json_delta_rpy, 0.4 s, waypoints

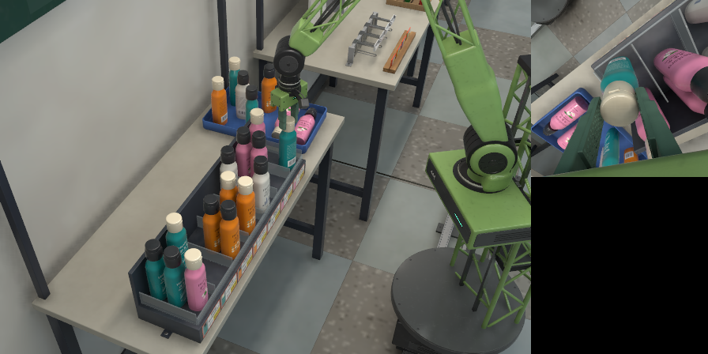R 637 -183 232, 0 0 -100, 82 57 0, 39. Base. Camera 960 1293 1374, -13 -73 -67, -99 17 0

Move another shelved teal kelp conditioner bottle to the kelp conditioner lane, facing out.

{"arm": {"position": {"x": 2.6, "y": 4.2, "z": 79.1}, "rotation": {"roll": 0.0, "pitch": 0.1, "yaw": -2.5}, "grip": 0.29}, "base": {"forward": 0.0, "left": -0.1, "turn_left": 0.0}}
